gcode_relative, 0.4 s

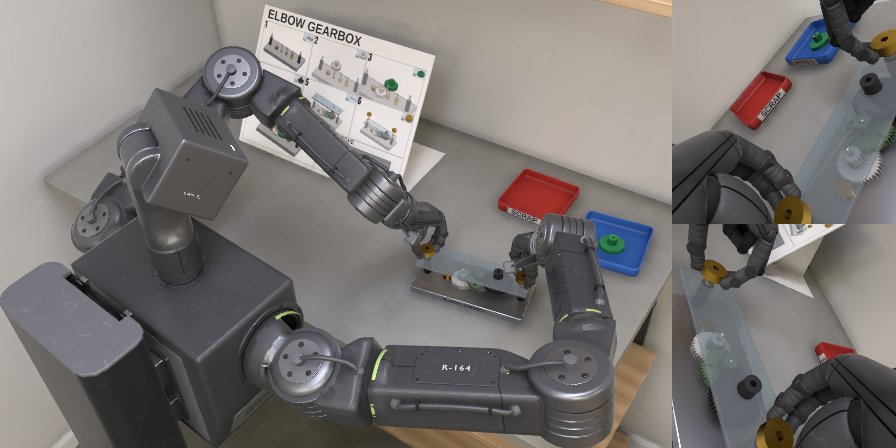R 516 -258 922, -1 -1 -100, 64 77 -1, 18, tips 13 25 104, 21 56 105, 5 55 105, -9 35 48, -18 34 43. L 472 -90 923, -1 0 -100, -98 17 1, 18, tips 13 -24 104, 20 -54 105, 5 -55 104, -8 -35 48, -18 -35 43. Base. Camera -303 -671 1909, 51 52 -69, 66 -75 -8

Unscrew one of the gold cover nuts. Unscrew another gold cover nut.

T1 G91 G1 X0.2 Y0.3 Z0.2 A0.2 B-0.2 C43.0 S2.9
T1 M100 (thumb) -0.8 -4.4 2.2
T1 M100 (index) 0.4 2.3 0.3
T1 M100 (middle) 0.5 1.3 0.9
T1 M100 (ring) -0.3 1.3 -1.2
T1 M100 (little) -0.3 0.9 -0.8
T2 G91 G1 X-0.3 Y0.8 Z-0.5 A0.2 B0.0 C42.9 S3.4
T2 M100 (thumb) -0.1 3.4 1.6
T2 M100 (index) 0.1 -1.1 0.4
T2 M100 (middle) 0.2 -1.6 0.8
T2 M100 (ring) -0.9 -1.1 -1.1
